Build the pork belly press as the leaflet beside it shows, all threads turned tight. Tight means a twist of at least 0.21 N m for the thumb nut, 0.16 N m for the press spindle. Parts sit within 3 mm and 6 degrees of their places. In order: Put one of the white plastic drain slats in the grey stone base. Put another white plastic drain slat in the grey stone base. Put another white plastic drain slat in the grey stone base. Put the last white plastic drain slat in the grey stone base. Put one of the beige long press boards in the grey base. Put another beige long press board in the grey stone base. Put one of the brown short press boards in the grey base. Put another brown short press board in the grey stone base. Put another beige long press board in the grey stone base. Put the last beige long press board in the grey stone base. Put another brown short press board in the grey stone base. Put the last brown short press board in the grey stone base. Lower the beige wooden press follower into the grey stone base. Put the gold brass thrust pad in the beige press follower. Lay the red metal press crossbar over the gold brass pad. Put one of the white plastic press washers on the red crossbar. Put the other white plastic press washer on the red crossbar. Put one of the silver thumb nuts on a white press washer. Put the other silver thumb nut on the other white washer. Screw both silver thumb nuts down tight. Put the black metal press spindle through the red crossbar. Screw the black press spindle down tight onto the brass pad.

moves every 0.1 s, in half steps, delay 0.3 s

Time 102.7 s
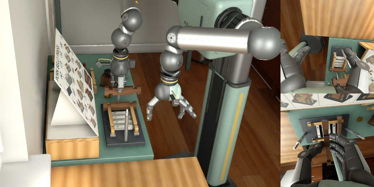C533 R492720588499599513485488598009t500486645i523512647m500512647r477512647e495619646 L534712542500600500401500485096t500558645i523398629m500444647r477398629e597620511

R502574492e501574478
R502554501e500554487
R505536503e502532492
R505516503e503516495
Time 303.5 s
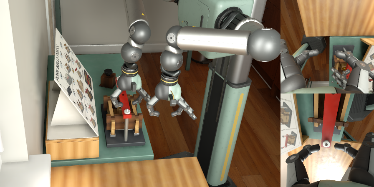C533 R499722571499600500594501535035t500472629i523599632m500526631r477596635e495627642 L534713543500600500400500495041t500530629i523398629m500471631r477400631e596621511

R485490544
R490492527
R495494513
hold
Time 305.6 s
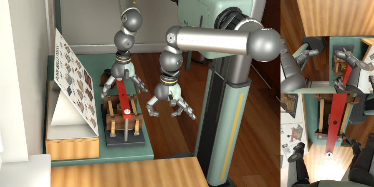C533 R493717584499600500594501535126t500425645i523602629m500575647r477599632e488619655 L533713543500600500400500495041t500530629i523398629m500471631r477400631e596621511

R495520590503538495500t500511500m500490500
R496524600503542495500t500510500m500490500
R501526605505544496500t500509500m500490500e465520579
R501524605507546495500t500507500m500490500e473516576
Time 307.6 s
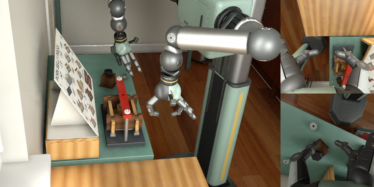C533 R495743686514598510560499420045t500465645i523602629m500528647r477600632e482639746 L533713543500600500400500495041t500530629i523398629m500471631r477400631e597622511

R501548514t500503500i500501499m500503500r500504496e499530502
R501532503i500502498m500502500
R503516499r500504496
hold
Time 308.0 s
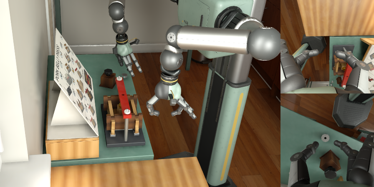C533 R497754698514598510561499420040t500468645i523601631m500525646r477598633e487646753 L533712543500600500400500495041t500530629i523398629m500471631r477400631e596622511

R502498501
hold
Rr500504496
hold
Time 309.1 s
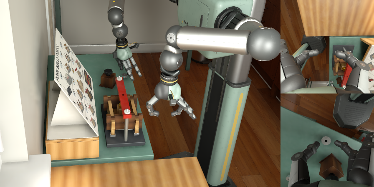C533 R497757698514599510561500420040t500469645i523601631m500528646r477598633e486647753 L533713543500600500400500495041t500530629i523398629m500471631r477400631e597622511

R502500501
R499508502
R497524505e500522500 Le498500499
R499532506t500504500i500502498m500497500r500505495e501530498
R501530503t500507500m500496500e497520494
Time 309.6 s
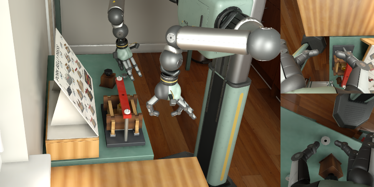C533 R497758698514598510561500420040t500469645i523601631m500528646r477597634e486648752 L533713543500600500400500495041t500530629i523398629m500471631r477400631e597622511

R500520500t500505500m500496500e497514494
R502508501t500505500i500502498m500496500e498506492
R502502501t500505500m500496500
Rt500505500m500496500
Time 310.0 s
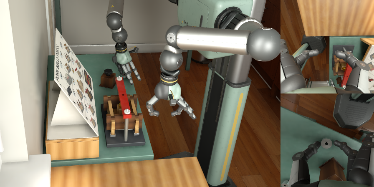C533 R496764699514598510561500421033t500474645i523601631m500524646r477598633e486652752 L533712543500600500400500495041t500530629i523398629m500471631r477400631e597622511

Rt500503499m500496499
R503500499500500500500t500508497i500500499m500488496r500502498
Rt500513495i500497503m500480492r500499501
R502500501i500494505m500482494r500496503
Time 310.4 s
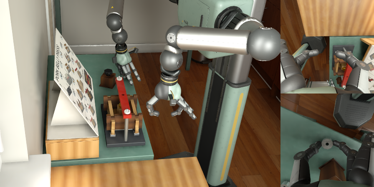C533 R496764699514598511561500421029t500476645i523600632m500523647r477598633e486652752 L533713543500600500400500495041t500530629i523398629m500471631r477400631e596622511

Rt500507498i500494505m500489497r500495504
R502490501t500505499i500494505m500492498r500495504
R502472501r500495504
R502448496i500496502m500491497
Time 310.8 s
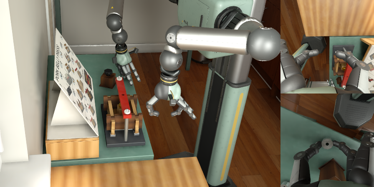C533 R496765699514598511561500421027t500477644i523595636m500522646r477594636e486652752 L533713543500600500400500495041t500530629i523398629m500471631r477400631e596622511

R503424490
R503410477498494499500t500507498m500489497
R506408460496482498500t500509497m500487496
R503420447495464497500t500510497m500484495e474454463
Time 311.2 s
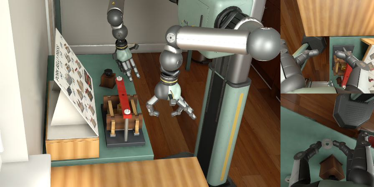C533 R496754698514599510561500421027t500477645i523586642m500522646r477588641e487648754 L533713543500600500400500495041t500530629i523398629m500471631r477400631e596622511

R504438438490444497500t500512496m500483494e469442447
R505452432488430498500t500513496m500481493e469446440
R505462432488428498500t500514495m500480492e471462439
R505468428486428497500t500515495m500478492e474472438
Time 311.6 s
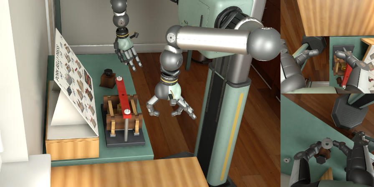C533 R496737687513599508580495440026t500477645i523584643m500521646r477587641e483638748 L533713543500600500400500495041t500530629i523398629m500471631r477400631e596622511

R503472427488430498500e474476438
R504474425487428500500e478476436
R506474426487428500500e483476434
R505472428488430501500
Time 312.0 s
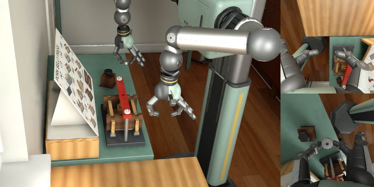C533 R497730671511599505599490491026t500477644i523584643m500521646r477587641e477631734 L533713543500600500400500495041t500530629i523398629m500471631r477400631e596622511

R503472427487430502500
R503474427487428502500
R504476425489428503500
R506478426489428503500e498476436
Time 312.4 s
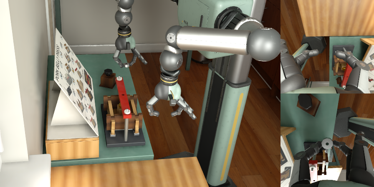C533 R497724654509600501589492545026t500478644i523584643m500521646r477587641e474626720 L533713543500600500400500495041t500530629i523398629m500471631r477400631e596622511

R505478428488430505500e504476438
R503478427488430505500e505478439
R504480425490428506500
R503482427490428506500
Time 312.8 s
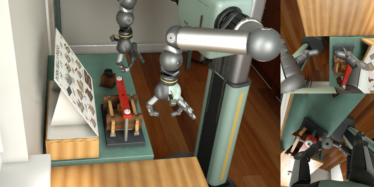C533 R498720637507600497553499585026t500478644i523584643m500521646r477587641e474621705 L533713543500600500400500495041t500530629i523398629m500471631r477400631e597622511

R504484425489428508500
R503486427491428509500
R504488425491428509500e511498438
R504490425491428509500
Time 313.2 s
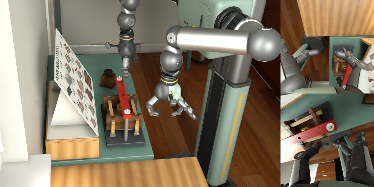C533 R498716620505600493500507600026t500478644i523584643m500521646r477587641e476617691 L533713543500600500400500495041t500530629i523398629m500471631r477400631e597622511

R503492427492430511500
R503494427492430511500
R502494424492428511500
R502496424492428514500
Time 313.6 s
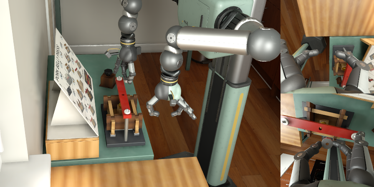C533 R499714602503599490448510585026t500478644i523584643m500521646r477587641e479615678 L533713543500600500400500495041t500530629i523398629m500471631r477400631e597622511

R504500425492430514500
R504504425493432512500
R502504424495434513500
R501506430496448512500
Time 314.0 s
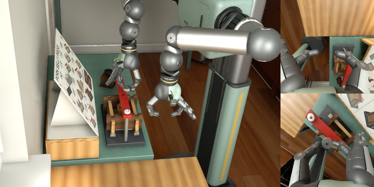C533 R499714585501599486411507545026t500478644i523584643m500521646r477587641e485613664 L533713543500600500400500495041t500530629i523398629m500471631r477400631e596621511

R503506443496470507500
R503510465496488503500
R500518487t500512496m500481493
R500518500t500507498i500504497m500488496r500501499
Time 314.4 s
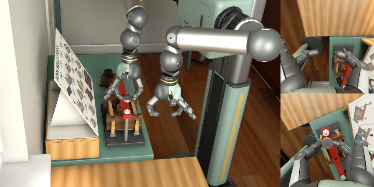C533 R499716569500599483400501508026t500478644i523584643m500521646r477587641e493614651 L533713542500600500400500495041t500530629i523398629m500471631r477400631e596621511

R501506503499500502500t500506499m500490497
hold
Ri500505497
Rt500507498
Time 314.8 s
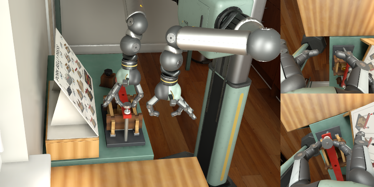C533 R499719567499598483400501506027t500477645i523583643m500521646r477585642e494617649 L533713543500600500400500495041t500530629i523398629m500471631r477400631e596621511

hold
hold
hold
hold
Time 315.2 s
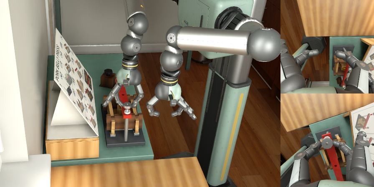C533 R499719567499598483400500506027t500476645i523586642m500521646r477584643e494616649 L533713543500600500400500495041t500530629i523398629m500471631r477400631e596621511

R502498505
hold
R500498504
hold
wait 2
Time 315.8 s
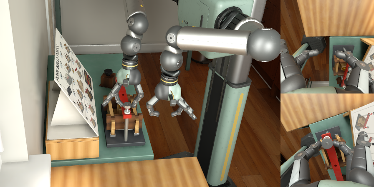C533 R499719567499598482400500506027t500476645i523587641m500521646r477584643e494616649 L533713543500600500400500495041t500530629i523398629m500471631r477400631e596621511

R503500504502500501500
R502504505
R500506504
R500506504
R501506503t500509497m500488496r500505497
R503506504t500510496m500486495
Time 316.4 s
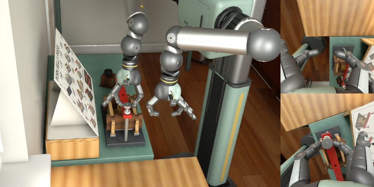C533 R499720567499599483400500506027t500476645i523587641m500521646r477584643e494617649 L533713543500600500400500495041t500530629i523398629m500471631r477400631e596621511

R503508504t500512496m500483494
R501510503t500512496m500481493
R501498503t500513496m500478492
Rt500514495m500477491
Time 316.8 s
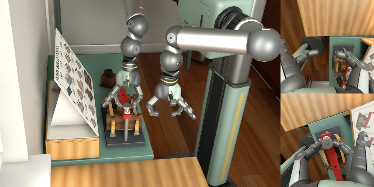C533 R499721567499599483400500506026t500478644i523587641m500521646r477587641e494617649 L533713543500600500400500495041t500530629i523398629m500471631r477400631e596621511

hold
hold
hold
hold
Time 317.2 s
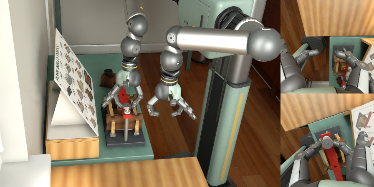C533 R499721567499599483400500506026t500478644i523587641m500521646r477588640e494617649 L533713543500600500400500495041t500530629i523398629m500471631r477400631e596621511

hold
R504498502499500502500
R505496503500500504500
R504496500499500506500
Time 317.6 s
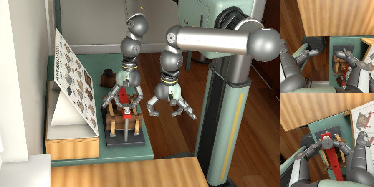C533 R499721567499599483400500506025t500478644i523587641m500521646r477588640e494617649 L533713543500600500400500495041t500530629i523398629m500471631r477400631e596621511

hold
R503500504
R502506505
R501508503
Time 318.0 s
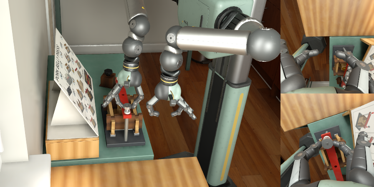C533 R500721567496598483400497506025t500478644i523587641m500521646r477588640e495617648 L533713543500600500400500495041t500530629i523398629m500471631r477400631e596621511

R501508503
hold
hold
R502504501t500510497m500484495
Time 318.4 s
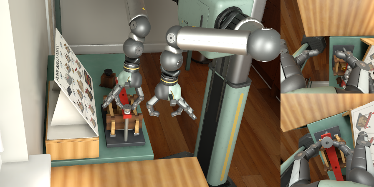C533 R500722567496598483400497506024t500478644i523587641m500520646r477588640e494617648 L533713543500600500400500495041t500530629i523398629m500471631r477400631e596621511

Rt500503499m500494498
Rt500499500i500501500m500500501
Rm500501500
Rt500499500
Rt500499500m500500499
R501498503t500497500i500499501m500502500
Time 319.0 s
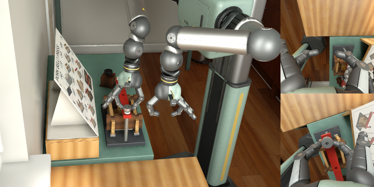C533 R500722567496598483400497506027t500477644i523587641m500522646r477588640e494618648 L533713543500600500400500495041t500530629i523398629m500471631r477400631e596621511

Rt500496500i500500501m500503500
Ri500499501m500503500
Ri500505497r500505497
Ri500510493m500502500r500506496
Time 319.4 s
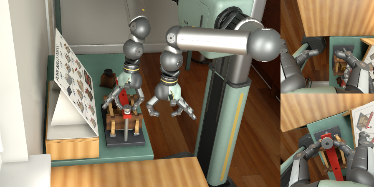C533 R500723567496598483400497506031t500474644i523588641m500524646r477588640e494618647 L533713543500600500400500495041t500530629i523398629m500471631r477400631e596621511

Rt500499501i500508494r500511491
Ri500511491r500509493
Rm500501501r500508493
Rt500499500i500508493r500505495
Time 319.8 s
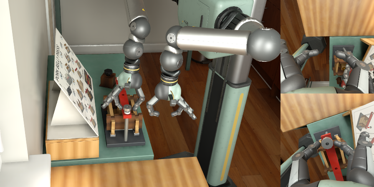C533 R500723567496598483400497506036t500472644i523593637m500526646r477593637e494618647 L533713543500600500400500495041t500530629i523398629m500471631r477400631e596621511

R501496503i500507494
R501480503i500507494r500504496
R502464505t500499500i500504496m500501500r500504496
R501450519i500503497
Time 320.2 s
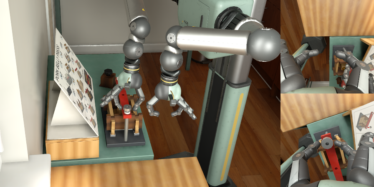C533 R500723567496598483400497506038t500471645i523598633m500527647r477598633e494618648 L533713543500600500400500495041t500530629i523398629m500471631r477400631e596621511

R496448537i500501499
R490464561
R488486582r500504496
R485500599501508498500
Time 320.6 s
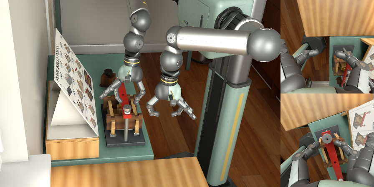C533 R499713571495598483400496506039t500471645i523602629m500528647r477598633e494611653 L534713543500600500400500495041t500530629i523398629m500471631r477400631e596621511

R484506605500520496500
R483508607501532494500
R484508610505540491500r500504496
R481510608505542491500
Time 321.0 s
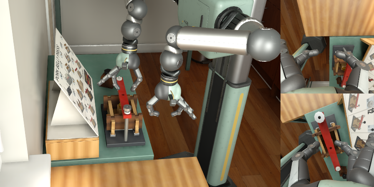C533 R496712590496598483401498513040t500471645i523603629m500528647r477598633e485608670 L533713543500600500400500495041t500530629i523398629m500471631r477400631e596621511

R477510606504542493500e480506584
R475512607504542493500e485506587
R471512605504544493500r500504496
R467512605504544493500
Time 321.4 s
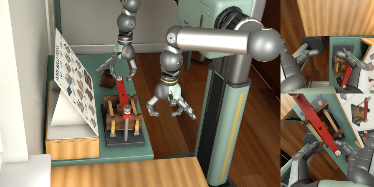C533 R492715614496599486410503543040t500471645i523603629m500528647r477598634e479609689 L533713543500600500400500495041t500530629i523398629m500471631r477400631e597622511

R463512603506542494500
R459514601505542496500
R456516599505544496500e508518586
R455518596503544495500r500504496e513518582
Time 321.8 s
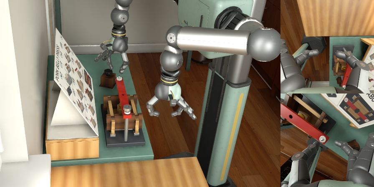C533 R484717636498599490429505570040t500471645i523603629m500528647r477597634e477613710 L533713543500600500400500495041t500530629i523398629m500471631r477400631e597622511

R452518594505544496500e513526577
R445518593505542496500e512546575
R443520590505542496500e513548568
R438520589505544498500r500504497e516532554
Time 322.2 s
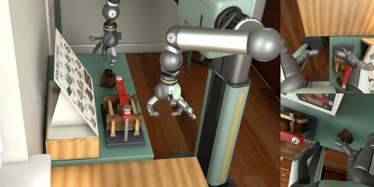C533 R474721658499600493457505590040t500471645i523603629m500528647r477597634e480618730 L533713543500600500400500495041t500530629i523398629m500471631r477400631e597621511

R438520585505544498500
R436520581505542498500
R434522580505538498500r500504496
R432522579504526500500
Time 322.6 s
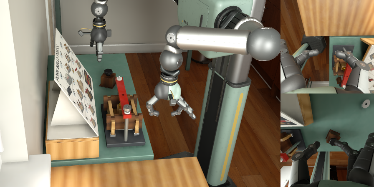C533 R460726677500600497488503599040t500471645i523603629m500528647r477598633e484626744 L533713543500600500400500495041t500530629i523398629m500471631r477400631e597622511

R432524579502514501500r500504497
R435528579r500502498
R437538575r500504496e500532509
R446558562r500502498e494546503
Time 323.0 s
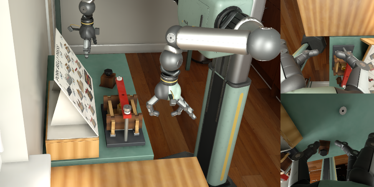C533 R445732695501600499509500600040t500471645i523603629m500528647r477599632e486631750 L533713543500600500400500495041t500530629i523398629m500471631r477400631e597622511

R457574550e488554496
R474578531e486546488
R487574516e486540483
R497554505501500503500e490530485
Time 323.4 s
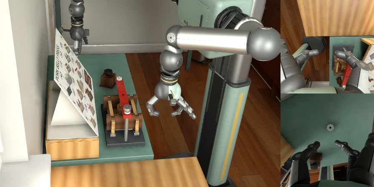C533 R433744709501600499510501600040t500471645i523603629m500528647r477603629e485640751 L533712543500600500400500495041t500530629i523398629m500471631r477400631e597621511

R502532501e492512489
R503514499e494502494
Re496504498
hold
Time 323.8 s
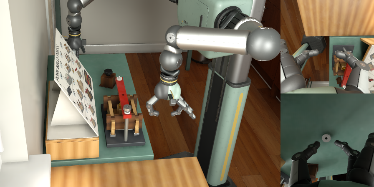C533 R431757711500600500510500600040t500471645i523603629m500528647r477603629e483646749 L533712543500600500400500495041t500530629i523398629m500471631r477400631e597621511

hold
hold
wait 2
R504498497
hold
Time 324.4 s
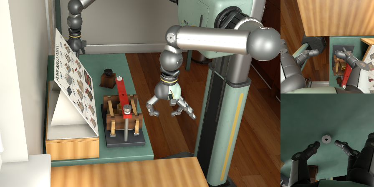C533 R431757711500600500510500600040t500471645i523603629m500528647r477603629e483647749 L533713543500600500400500495041t500530629i523398629m500471631r477400631e597622511

hold
hold
R501516498500512500500
R502532496500520500500t500502500m500498500
R501534498500514500500t500505500m500494500
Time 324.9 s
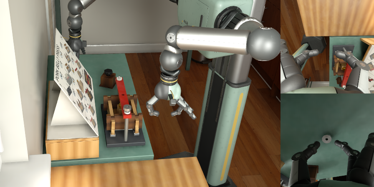C533 R431757711500600500510500600040t500471645i523603629m500528647r477603629e483647749 L533713543500600500400500495041t500530629i523398629m500471631r477400631e597622511

R502526501
R503514499t500505500m500494500
Rt500505500m500495500
Rt500502499m500496499
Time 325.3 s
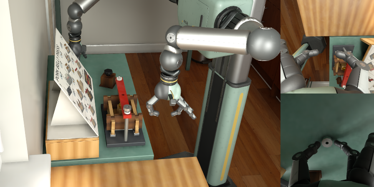C533 R431764710500600500519500598032t500474645i523603629m500524647r477603629e482650746 L533713543500600500400500495041t500530629i523398629m500471631r477400631e597622511

Rt500507498i500497503m500487496r500496504
Rt500512496i500494505m500480492r500494505
Rt500508498i500494505m500488496r500494505
Rt500506498i500494505m500491497r500494505
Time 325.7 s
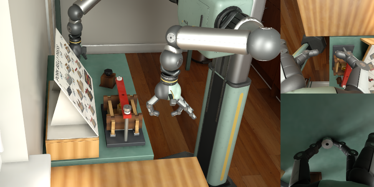C533 R431765710500600500519500598028t500476645i523602629m500522647r477603629e482650746 L533713543500600500400500495041t500530629i523398629m500471631r477400631e597622511

Ri500494505r500494505
Ri500494505r500494505
Ri500494504r500493505 Lt500505506m500495505
Lt500517514m500481514
